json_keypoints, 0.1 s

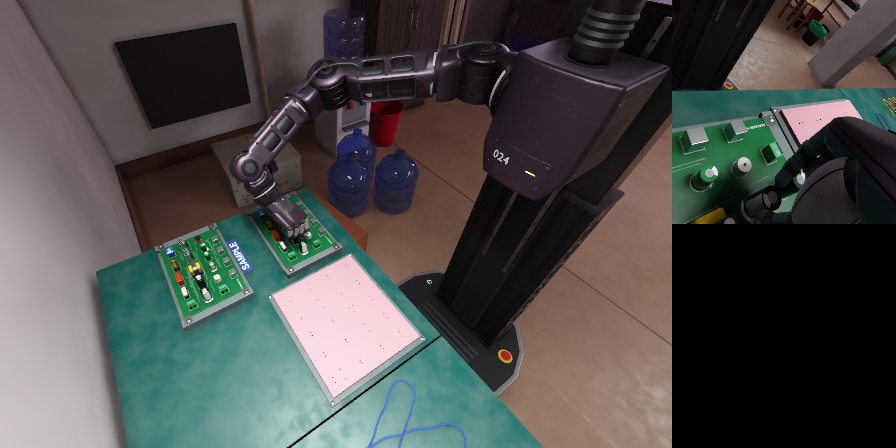R 462 -272 40, -1 -1 -100, -50 86 -1, 14, tips 13 21 104, 13 56 105, 6 37 54, -9 36 48, -18 35 43. Base. Camera 682 225 640, -39 -57 -73, -83 56 1
{"arm": {"points": [462.8, -270.9, 160.0, 470.5, -287.0, 40.2, 453.6, -257.9, 39.9], "thumb": [13.2, 20.6, 104.2], "index": [13.3, 56.4, 105.2], "middle": [5.6, 37.3, 53.6], "ring": [-8.8, 36.0, 47.7], "little": [-18.4, 34.7, 42.9]}, "base": [0.0, 0.0, 0.000]}

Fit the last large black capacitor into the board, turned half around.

{"arm": {"points": [458.1, -270.8, 187.5, 468.5, -295.9, 67.7, 445.6, -248.4, 67.4], "thumb": [13.2, 6.6, 104.2], "index": [12.8, 71.6, 105.2], "middle": [5.6, 35.8, 59.8], "ring": [-8.3, 34.0, 51.8], "little": [-18.2, 33.8, 46.5]}, "base": [-0.1, 0.1, 0.000]}
